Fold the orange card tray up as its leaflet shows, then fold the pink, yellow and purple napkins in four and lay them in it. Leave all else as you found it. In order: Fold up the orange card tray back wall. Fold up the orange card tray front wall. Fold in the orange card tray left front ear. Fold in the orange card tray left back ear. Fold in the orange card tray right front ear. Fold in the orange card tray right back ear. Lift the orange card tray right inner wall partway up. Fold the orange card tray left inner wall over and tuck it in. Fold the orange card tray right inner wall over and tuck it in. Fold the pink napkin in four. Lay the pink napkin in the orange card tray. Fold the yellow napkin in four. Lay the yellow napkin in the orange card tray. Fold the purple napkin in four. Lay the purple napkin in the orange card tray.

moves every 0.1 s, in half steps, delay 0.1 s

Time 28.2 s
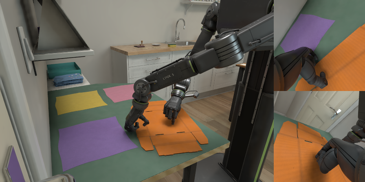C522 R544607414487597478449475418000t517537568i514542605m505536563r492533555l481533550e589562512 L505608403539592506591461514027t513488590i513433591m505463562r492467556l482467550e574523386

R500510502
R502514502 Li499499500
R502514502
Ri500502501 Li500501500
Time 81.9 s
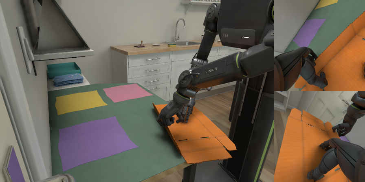C522 R565607427499600499449498414081t513492603i518589604m503590605r490590602l476588586e604565518 L538599396521598501597479508028t513488590i513433591m506463563r492467556l482467550e594514347

hold
hold
Rm499493502
hold
hold
hold
hold
Li500501500
hold
hold
Rm499493503
Rt500501500
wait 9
Li500502500
Rm499492502
hold
hold
Rm499492503
L502498500
L508498499
L512498498
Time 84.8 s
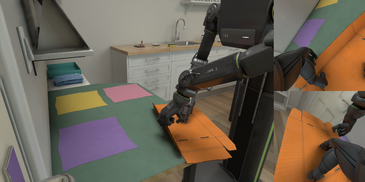C522 R565607427498600498449498414081t513493603i518589604m503590605r490590602l476588586e604565518 L538599396521598501597479507027t513488590i513433592m506463563r492467556l482467550e594514347

L514498498i500501500
L516498497
L516500497
L516500499
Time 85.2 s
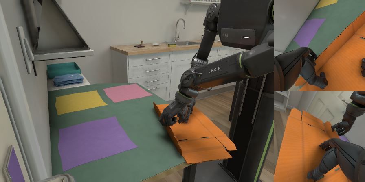C522 R565607427498600498449498414081t513493603i518589604m503590605r490590602l476588586e604565518 L540599396521598501597479508028t513488590i513433592m506463563r492467556l482467550e595514346

L516500499
L516500501
L516500501
L516500501
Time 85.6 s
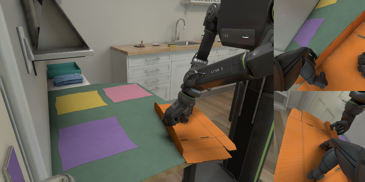C522 R565607427498600498449498414081t513493603i518589604m503590605r490590602l476588586e604565518 L543599396521598501598479507028t513488590i513432592m506463563r492467556l482467550e597514345

L514502502
L514504502i500503499
L517504503i500504499
Rm499492502 L517504503
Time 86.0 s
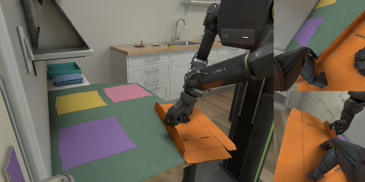C522 R565607427498600498449498414081t513493603i518589604m503590605r490590602l476588586e604565518 L545599396521598501598479507028t513488590i513432591m506463563r492467556l482467550e598514344

L517504503
L515506504i501505499
L517508503
L517508503i501506499
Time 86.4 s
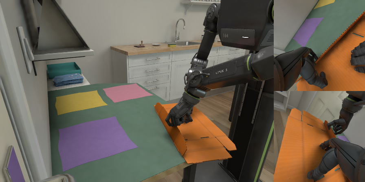C522 R565607427498600498449498414081t513493603i518589604m503590605r490590602l476588586e604565518 L547600397521598501598479508029t513488590i513431591m506463563r492467556l482467550e599515343

L517508503
L515508504i500507499
L515510504
L513510504
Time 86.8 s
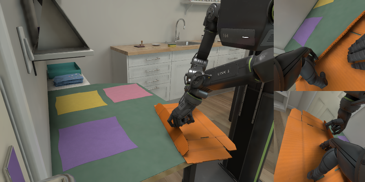C522 R565607427498600498449498414081t513493603i518589604m503590605r490590602l476588586e604565518 L549601397521598501598479508028t513488590i513432591m506463563r492467556l482467550e600516343

L511508502
hold
hold
Li501507500
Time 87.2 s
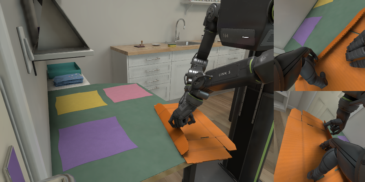C522 R565607427498600498449498414081t513493603i518589604m503590605r490590602l476588586e604565518 L550601397520598501598479508028t513488590i513433591m506463563r492467556l482467550e601516343

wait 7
Rm498493503
hold
hold
hold
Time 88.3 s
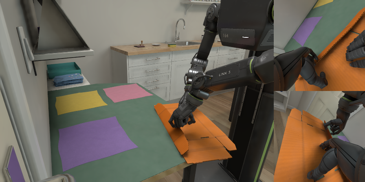C522 R565607427498600498449498414081t513493603i518589604m503590605r490590602l476588586e604565518 L550601397520598501598480508028t513488590i513433591m506463563r492467556l482467550e601516343

hold
Li501508500
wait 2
L498498500
Rm499493502 L492494499i501507499
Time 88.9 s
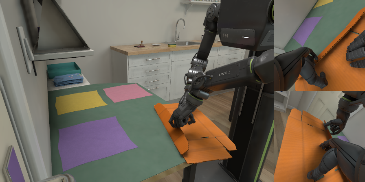C522 R565607427498600498449498414081t513493603i518589604m503590605r490590602l476588586e604565518 L550601397520598501598480508028t513488590i513433592m506463563r492467556l482467550e601516343

L483490497
L477488496502500500500
L475490496i500502499e485484505
L475492496e485488507
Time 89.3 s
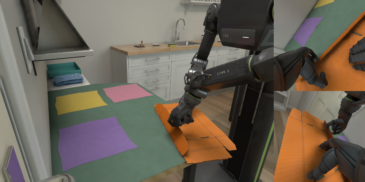C522 R565607427498600498449498414081t513493603i518589604m503590605r490590602l476588586e604565518 L548600396521598502597479508025t513488590i514438591m506463563r492467556l482467550e600515343

L473496496i500499500
L473498496i499498501
L473500496i499497501
L475502496i499497501
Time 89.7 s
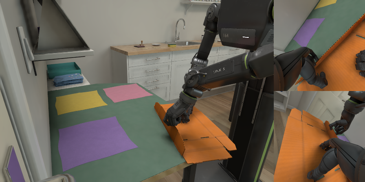C522 R565607427498600498449498414081t513493603i518589604m503590605r490590602l476588586e604565518 L543599396521598502597479507025t513488590i514437591m506463563r492467556l482467550e597514344

L483502497i499497500
hold
hold
Li500499500
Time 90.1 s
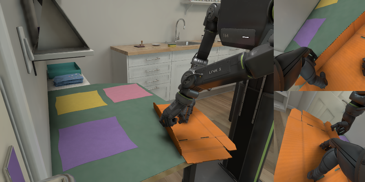C522 R565607427498600498449498414081t513493603i518589604m503590605r490590602l476588586e604565518 L540599395521598502597479507027t513488590i513434591m506463563r492467556l482467550e596514345

hold
hold
Li500501500
Li500501500
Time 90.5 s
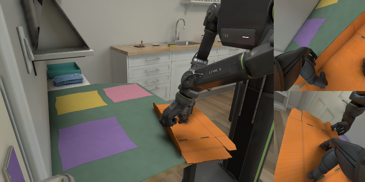C522 R565607427499600498449498414081t513493603i518589604m503590605r490590602l476588586e604565518 L540599395521598502597479507028t513488590i513433591m506463563r492467556l482467550e596514345

hold
hold
hold
hold
hold
hold
hold
Li500501500
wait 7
Rm499494502
hold
hold
hold
hold
Li500501499
hold
hold
L502500502
L506498501
L512498502498500498500i500502500
L514498502
L514500502500500498500
L514500502
